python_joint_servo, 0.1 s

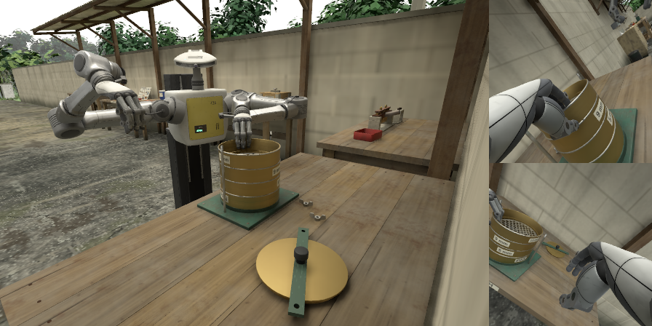R joints 9 87 26 119 89 -73 19, 542 -490 285, 24 6 -97, 94 24 25, 48, tips 13 19 134, 25 83 135, 6 83 135, -12 83 131. L joints 83 33 -77 120 18 -69 85, 605 -144 178, 42 -28 -86, -72 48 -50, 5, tips 17 -39 134, 25 -63 134, 7 -58 135, -12 -59 132. Torso joints 554. Base. Camera 1340 -701 424, -75 58 -32, 62 78 -2
right.servo_j([0.160, 1.517, 0.456, 2.070, 1.546, -1.274, 0.326])
right.gripper.move(0.048)
right.move_thumb(0.013, 0.019, 0.134)
right.move_index(0.025, 0.083, 0.135)
right.move_middle(0.006, 0.083, 0.135)
right.move_ring(-0.012, 0.083, 0.131)
left.servo_j([1.446, 0.580, -1.342, 2.094, 0.321, -1.207, 1.484])
left.gripper.move(0.005)
left.move_thumb(0.017, -0.039, 0.134)
left.move_index(0.025, -0.063, 0.134)
left.move_middle(0.007, -0.058, 0.135)
left.move_ring(-0.012, -0.059, 0.132)
torso.move(0.554)
base.move(0.000, 0.000, 0.000)

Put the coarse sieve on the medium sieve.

right.move_thumb(0.014, 0.019, 0.134)
right.move_ring(-0.012, 0.084, 0.131)
left.servo_j([1.445, 0.580, -1.343, 2.093, 0.323, -1.206, 1.484])
left.gripper.move(0.017)
left.move_thumb(0.016, -0.033, 0.134)
left.move_index(0.025, -0.069, 0.134)
left.move_middle(0.007, -0.066, 0.135)
left.move_ring(-0.012, -0.067, 0.132)
